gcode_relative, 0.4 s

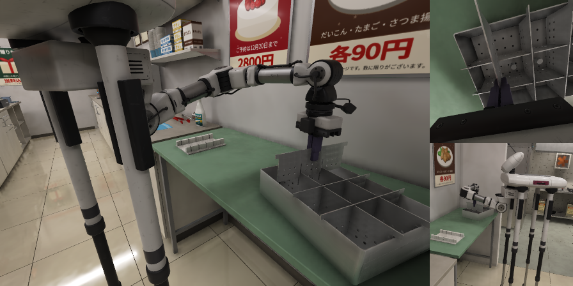R 476 -453 142, 0 0 -100, -62 -78 0, 2. Base. Camera -109 -502 376, 79 52 -33, 54 -84 -4

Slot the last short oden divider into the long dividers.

G91 G1 X-0.2 Y0.6 Z-42.0 A0.0 B0.0 C0.0 S0.0
